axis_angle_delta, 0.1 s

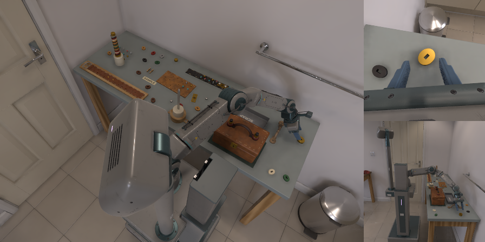R -347 -657 51, -60 -17 -79, -30 95 2, 55. Base. Camera -203 275 1118, 31 -47 -82, -81 -59 3

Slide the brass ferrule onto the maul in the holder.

position: -0.4 -0.5 -0.5; rotation: -0.73 0.11 0.67 0.9
base: 0.0 0.0 0.0
